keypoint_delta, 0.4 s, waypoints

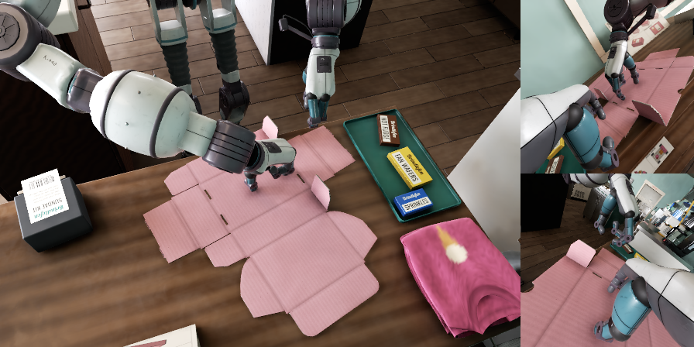R 60 813 520, 1 100 0, 86 -1 51, 46, tips 22 12 153, 21 102 155, 8 54 91. L 161 764 676, -2 99 -13, -6 13 99, 25, tips 24 -27 133, 25 -89 135, 9 -54 93. Base. Camera 835, 4 84 55, 100 -4 0

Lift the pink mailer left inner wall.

R500517500492499498500501503t500501500i500502500m500500499 L523541504499500508522501503t500500500i500500500m500500500 B500500500
